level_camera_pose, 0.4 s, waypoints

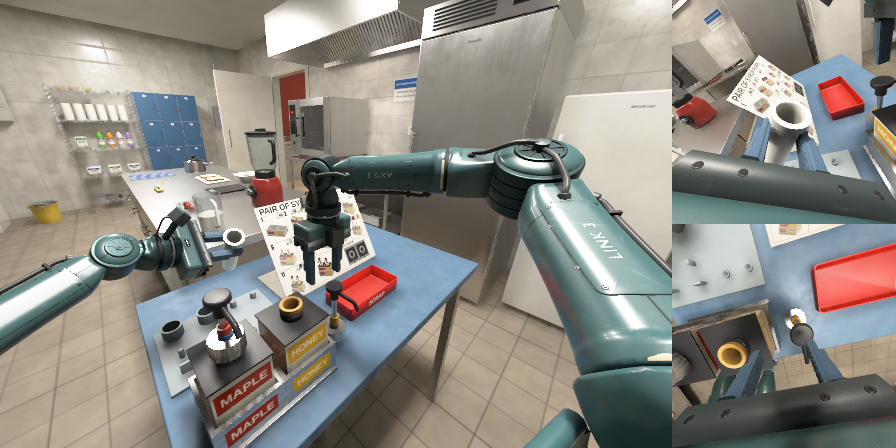R -26 289 443, -1 100 1, 73 0 68, 60. L -238 256 506, 58 28 76, 50 61 -61, 33. Base. Camera 496, 0 38 93, 100 0 0
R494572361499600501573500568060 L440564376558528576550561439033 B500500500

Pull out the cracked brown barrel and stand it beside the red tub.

R478568346499600500574501567066 L440564376558528576550561439000
